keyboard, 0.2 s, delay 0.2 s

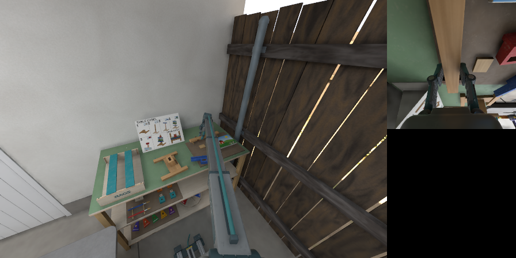R 78 794 1058, -23 97 -11, 45 1 -89, 35. Base. Camera 856, 0 55 83, 100 0 0

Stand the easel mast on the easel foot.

> a11 r20 s26 i1 q7 j3 x35
